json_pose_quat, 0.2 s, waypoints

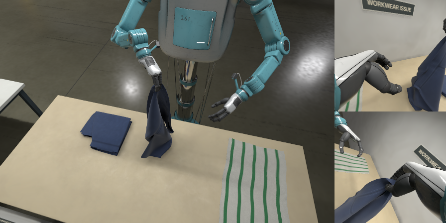R 449 -99 1347, 20 16 -97, 75 61 26, 0, tips 15 45 121, 16 58 125, 4 58 125. L 432 169 1227, 4 -72 -70, -99 7 -12, 64, tips 15 -8 124, 21 -87 125, 4 -87 125. Base. Camera 1018 78 1951, -59 -13 -80, -23 97 1
{"right": {"position": [0.449, -0.099, 1.347], "rotation": [0.054, 0.426, 0.895, 0.117], "gripper": 0.000, "thumb": [0.015, 0.045, 0.121], "index": [0.016, 0.058, 0.125], "middle": [0.004, 0.058, 0.125]}, "left": {"position": [0.432, 0.169, 1.227], "rotation": [0.244, 0.612, -0.688, 0.304], "gripper": 0.064, "thumb": [0.015, -0.008, 0.124], "index": [0.021, -0.087, 0.125], "middle": [0.004, -0.087, 0.125]}, "base": [0.000, 0.000, 0.000]}

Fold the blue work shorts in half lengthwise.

{"right": {"position": [0.448, -0.098, 1.347], "rotation": [0.049, 0.389, 0.912, 0.119], "thumb": [0.018, 0.066, 0.110], "index": [0.019, 0.038, 0.116], "middle": [0.005, 0.049, 0.120]}, "left": {"position": [0.434, 0.160, 1.222], "rotation": [0.267, 0.602, -0.685, 0.312], "gripper": 0.056, "thumb": [0.016, -0.014, 0.124], "index": [0.021, -0.082, 0.125], "middle": [0.004, -0.084, 0.125]}, "base": [0.000, 0.000, 0.001]}
